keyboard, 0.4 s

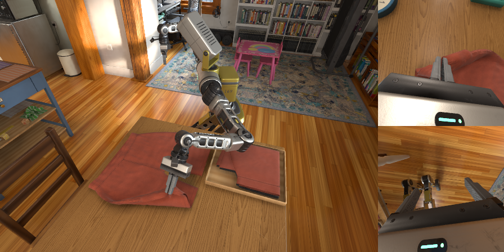R -175 619 1460, 0 100 0, -5 0 100, 110. L -76 710 437, -28 77 -58, -90 0 44, 4. Base. Camera 840, 0 66 75, 100 0 0

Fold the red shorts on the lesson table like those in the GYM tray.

R> a3 s3 q1 L> a18 w6 e1 x4 B 0 0 1.9
